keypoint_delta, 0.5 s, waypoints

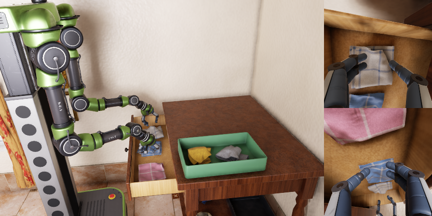R -123 859 1203, -3 90 43, -100 -5 4, 36, tips 0 -27 146, 12 26 146, -12 26 146. L -122 852 1536, 18 96 20, 98 -20 7, 49, tips 0 34 146, 12 -33 147, -12 -32 147. Base. Camera 1542, -2 43 90, 100 5 0

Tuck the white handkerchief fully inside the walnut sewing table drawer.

R500500500504500500495500500t500500500i500500500m500500500 L504504501493500503502498500t500499500i500501500m500501500
